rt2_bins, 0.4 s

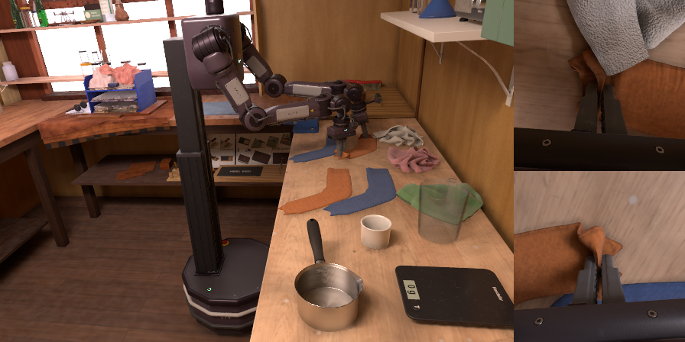R 538 -60 899, 1 0 -100, -85 -53 -1, 4. L 666 148 899, 26 0 -97, 0 -100 0, 4. Base. Camera 409 -1553 1514, -14 90 -42, 99 12 -7

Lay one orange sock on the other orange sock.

0 114 127 164 127 117 127 249 115 127 162 128 128 128 248 128 128 128
